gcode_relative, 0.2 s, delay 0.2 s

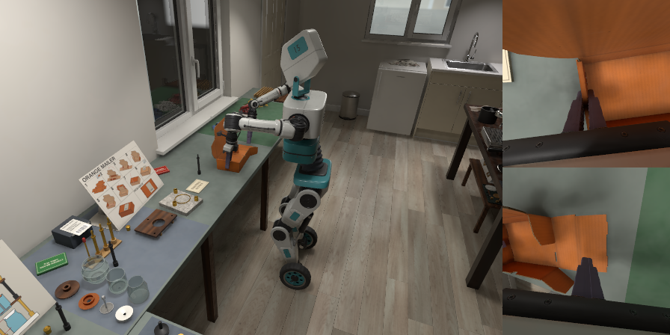R 429 -239 50, 1 40 -92, -22 -89 -39, 0. L 467 91 35, 15 0 -99, -3 -100 -1, 9. Base. Camera -144 1741 1064, 23 -83 -51, -96 -27 1

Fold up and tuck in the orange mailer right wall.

T1 G91 G1 X5.0 Y-11.9 Z-2.6 A-6.9 B-0.3 C2.8 S0.3
T2 G91 G1 X0.0 Y0.0 Z0.0 A0.0 B0.0 C0.0 S4.0
